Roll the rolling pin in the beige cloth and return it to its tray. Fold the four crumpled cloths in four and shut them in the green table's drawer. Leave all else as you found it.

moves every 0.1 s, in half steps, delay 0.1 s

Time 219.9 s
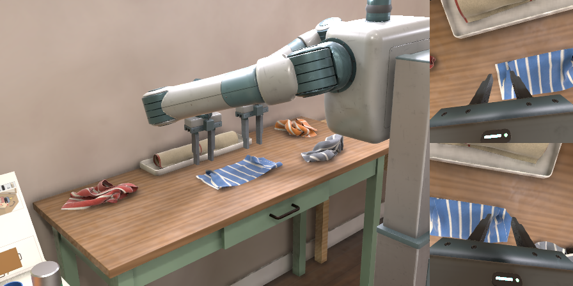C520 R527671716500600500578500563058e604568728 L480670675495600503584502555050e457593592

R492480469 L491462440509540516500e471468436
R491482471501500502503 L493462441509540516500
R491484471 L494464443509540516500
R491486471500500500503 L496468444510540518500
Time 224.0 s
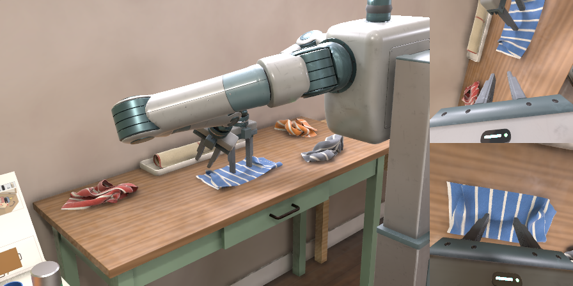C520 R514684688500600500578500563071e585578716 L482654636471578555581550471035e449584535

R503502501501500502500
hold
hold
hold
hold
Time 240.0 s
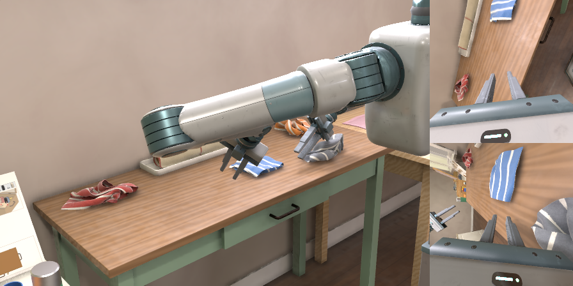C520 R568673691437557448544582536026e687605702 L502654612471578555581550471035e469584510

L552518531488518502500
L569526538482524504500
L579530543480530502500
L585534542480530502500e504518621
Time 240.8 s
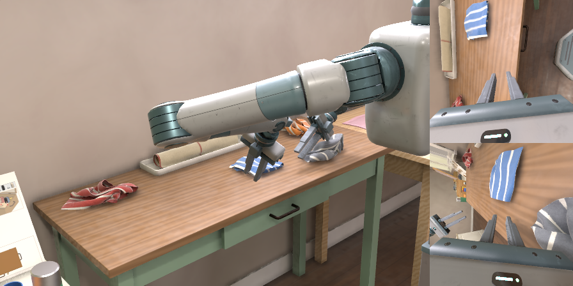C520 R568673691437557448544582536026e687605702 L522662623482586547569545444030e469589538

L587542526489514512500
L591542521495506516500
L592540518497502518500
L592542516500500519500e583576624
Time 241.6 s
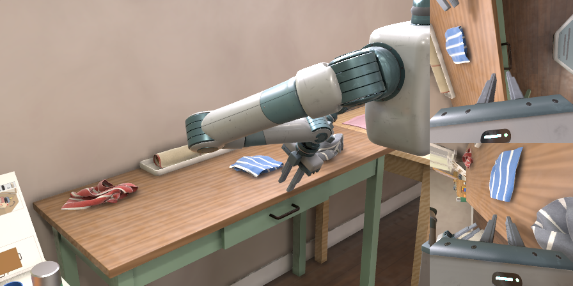C520 R568673691437557448544582536026e687605702 L549677631471586542556551435030e489609577

L534572520504500511500
L525580519
L518576517504500505500
L511562513e524530503
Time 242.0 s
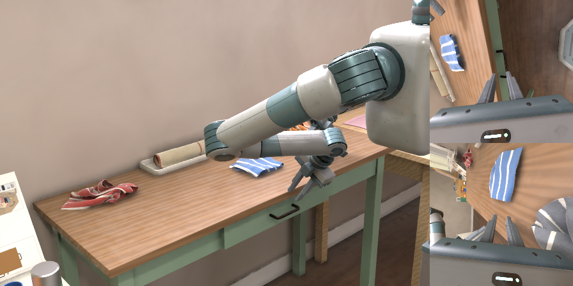C520 R568673691437557448544582536026e687604702 L556688635465583543552556436030e499619584

L506540506e513516502
hold
L501506497502500499500
hold
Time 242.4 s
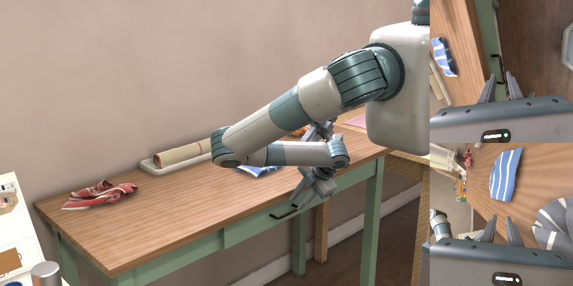C520 R568673691437557448544582536026e687605702 L558696637464582544552557436030e503623584

hold
hold
L496504501
L493512504
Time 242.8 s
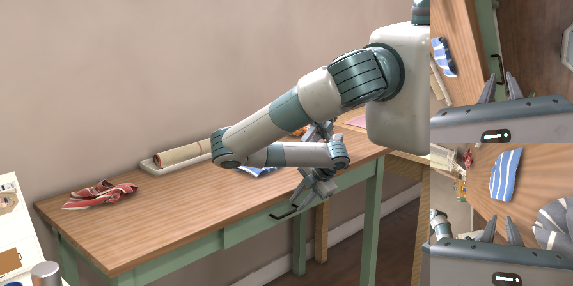C520 R568673691437557448544582536026e687605702 L558696637464582545552557437030e503623584

L489522510
L485530513
L484536516
L482538516
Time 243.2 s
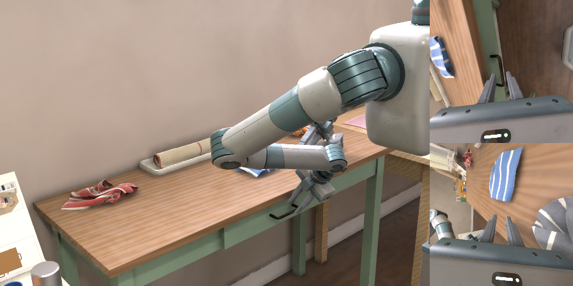C520 R568673691437557448544582536026e687605702 L556700638464582544552557437030e502623584

L485532513
L489524510
L493514504
hold
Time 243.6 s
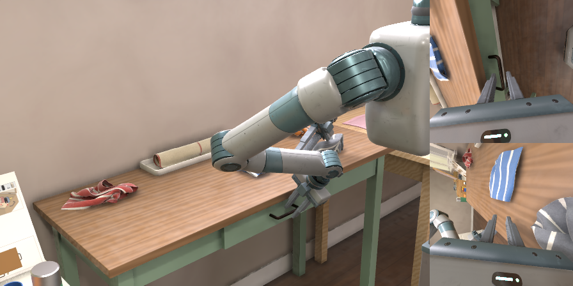C520 R568673691437557448544582536026e687605702 L554705641464582544552557437030e503625582

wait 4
L499498496
L497498497
hold
hold
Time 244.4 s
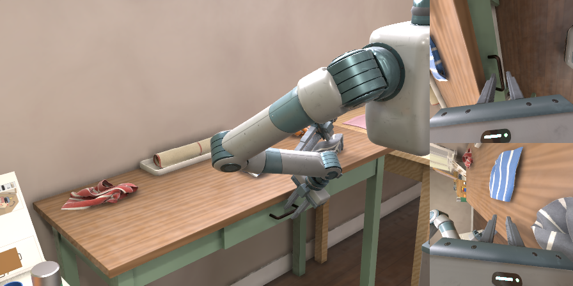C520 R568673691437557448544582536026e687605702 L553706641464582545552557437030e502625582

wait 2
L497502499
L496506501
L497510503
L497510503500502500500
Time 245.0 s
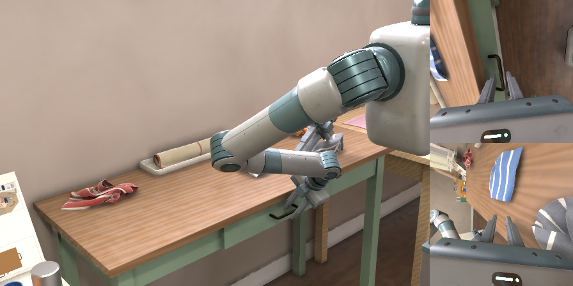C520 R568673691437557448544582536026e687605702 L553706641464582545552557437030e502625582

L497510503e502494506
L495510504
L496510506
L496508506
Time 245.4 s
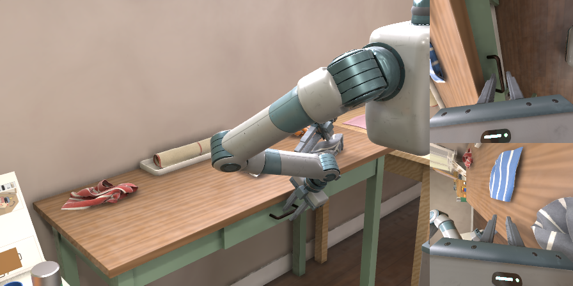C520 R568673691437557448544582536026e687604702 L552708642464582545551557436030e502625582

hold
L498502501
L499500498
hold
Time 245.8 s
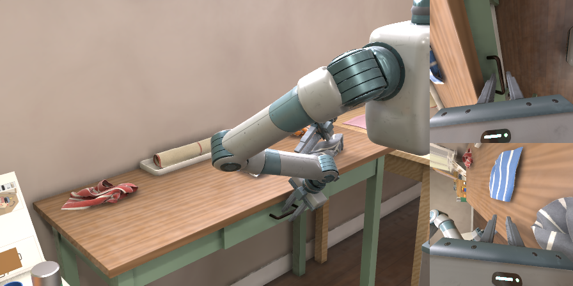C520 R568673691437557448544582536026e687604702 L552710643464582545551557436030e503624582

hold
L499498498500500500471
hold
hold
hold
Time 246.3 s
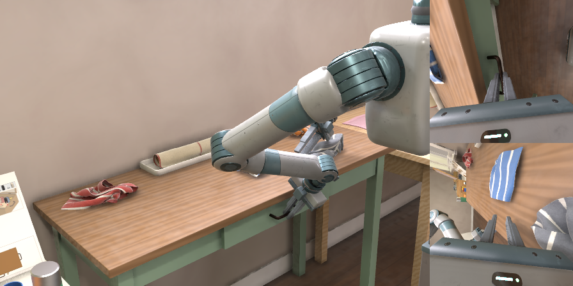C520 R568673691437557448544582536026e687604702 L551710643464582545552557436011e503624582

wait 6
L503500495
L506500492
L510500484
L518500477
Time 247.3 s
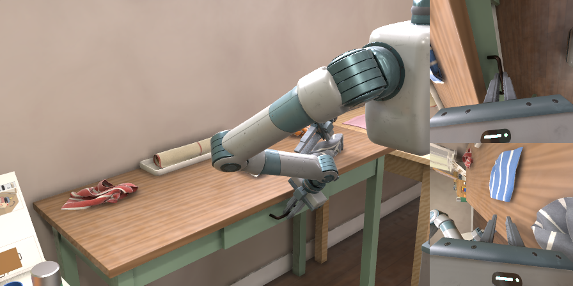C520 R568673691437557448544582536026e687604702 L551710643464582545552558437011e503625582

L524500469
L529500461498502501500
L532500458496502499500
L534500455493502498500
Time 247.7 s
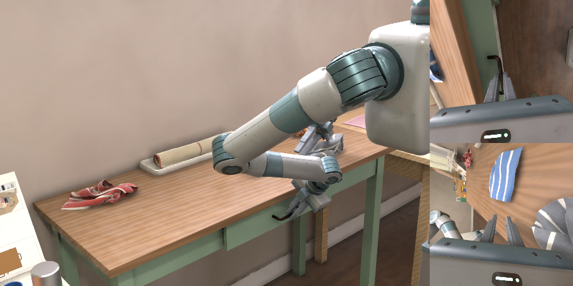C520 R568673691437557448544582536026e687604702 L554710640463581545552558437011e504626581

L534502455491502497500
L535502453489502493500
L538502450487502494500
L540502449487502492500
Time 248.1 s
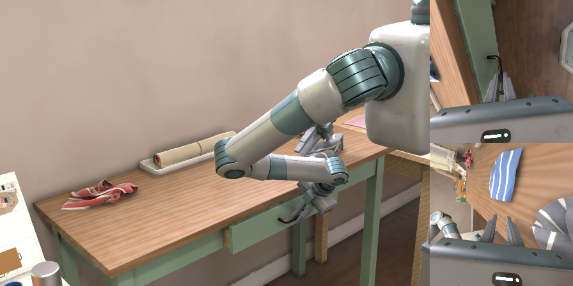C520 R568673691437557448544582536026e687604702 L558710635465583543553556436011e505629580

L541502446487502492500
L543502444487502492500
L545502443487504492500
L546502441487504492500
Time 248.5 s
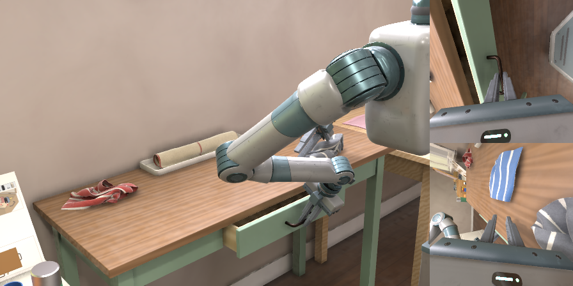C520 R568673691437557448544582536026e687604702 L564710628468586539555551434011e506631579

L546502441487504492500
L549504438487502492500
L550504435487502492500
L552502433487502492500
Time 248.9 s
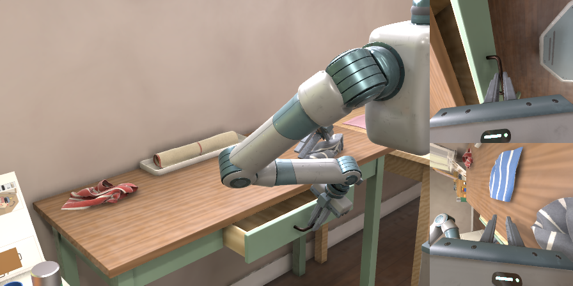C520 R568673691437557448544582536026e687604702 L570710620472589535557545431011e508635577

L548502436487502492500
L543502444
L532502458490502495500
L522502470
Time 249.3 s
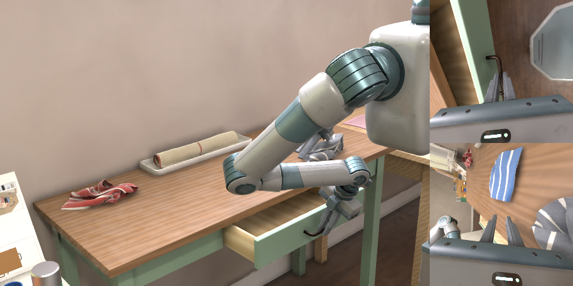C520 R568673691437557448544582536026e687604702 L577710612475591531558540430011e511639574

hold
hold
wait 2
L510502486
L513502481495504497500
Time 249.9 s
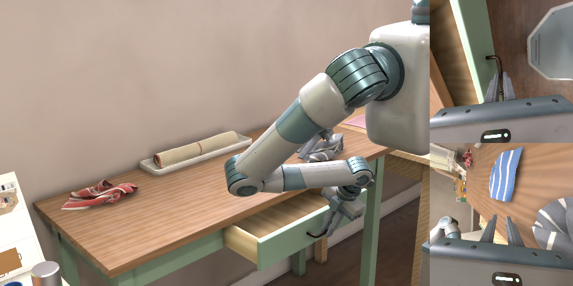C520 R568673691437557448544582536026e687604702 L578710611475592530559539429011e512640574

L516502478
L517502475492504496500
L517502475
L517502475492504496500
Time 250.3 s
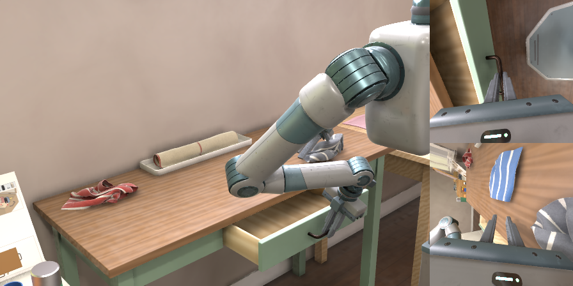C520 R568673691437557448544582536026e687604702 L579710609476592530559538429011e513640573

L517502475492504496500
L517504475
L517504475492502496500
L518504477
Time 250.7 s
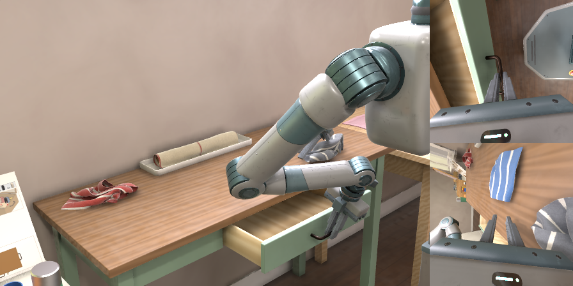C520 R568673691437557448544582536026e687604702 L581710607477593528559536428011e513641573

L517504475492504496500
L516504478492504496500
L518504477492504496500
L518504477492504496500e501500504
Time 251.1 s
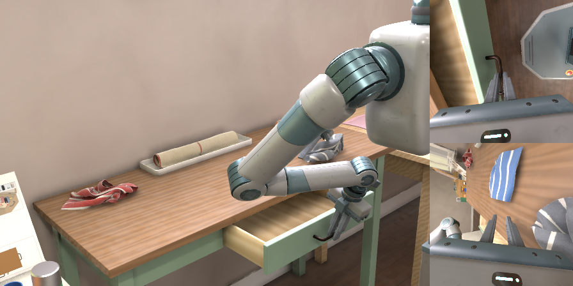C520 R568673691437557448544582536026e687604702 L583710605478594527560535428011e514642572

L517504475492504496500e502500506
L517504475492504496500
L517504475492504496500
L517504475492504496500
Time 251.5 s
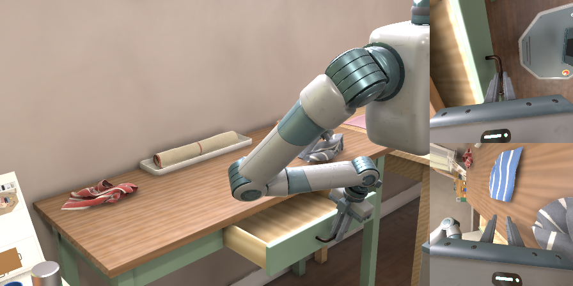C520 R568673691437557448544582536026e687605702 L584710603480594526560533427011e515643572

L517504475492504496500
L517504475
L517504475492504496500
L517504475
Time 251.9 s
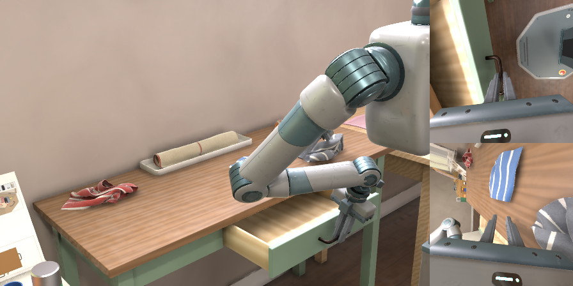C520 R568673691437557448544582536026e687605702 L586710601481595524560531427011e515644572

L517504475491504497500
L516504478
L516504478491504497500
L516504478
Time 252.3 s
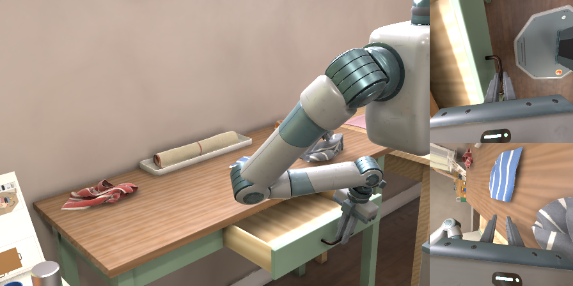C520 R568673691437557448544582536026e687605702 L588710599482596523561529426011e516645571

L517504475492504496500
L517504475
L517504475492504496500
L517504475
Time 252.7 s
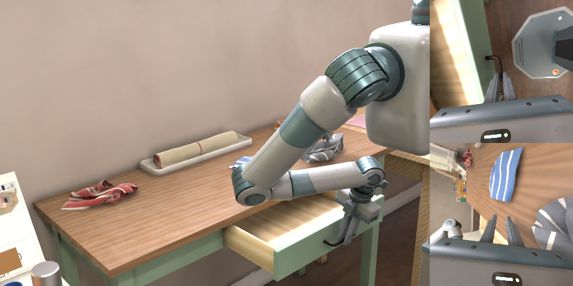C520 R568673691437557448544582536026e687605702 L589710597483596521561527426011e517646570

L517504475492504496500
L517504475492504496500
hold
hold
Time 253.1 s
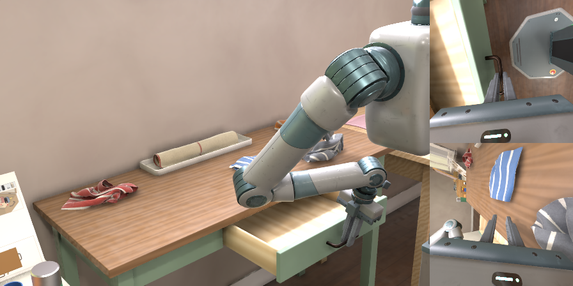C520 R568673691437557448544582536026e687605702 L591710595485597520562525425011e518647570

hold
hold
L499498498500500500500
hold
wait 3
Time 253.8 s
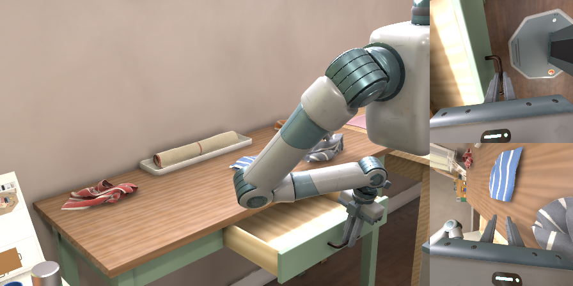C520 R568673691437557448544582536026e687605702 L592710594485597519562525425011e518647569

hold
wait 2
L499498498500500500510
L499498498500500500508
L501500497500500500507
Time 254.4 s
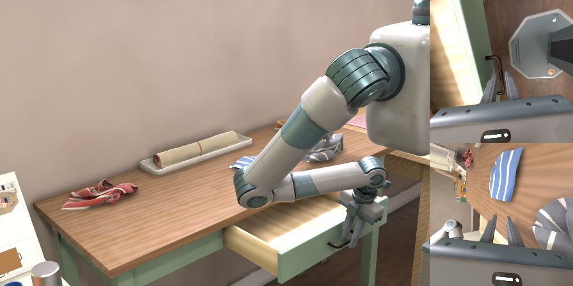C520 R568673691437557448544582536026e687605702 L592709594485597519562524425021e518647569

L502500493498502501500
L507498489496504499500
L508484487496504499500
L510466486
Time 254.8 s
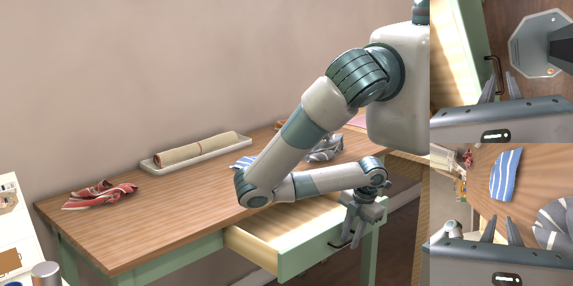C520 R568673691437557448544582536026e687605702 L592709593485597518561523424028e518647569

L510444484
L511430482
L508442485
hold
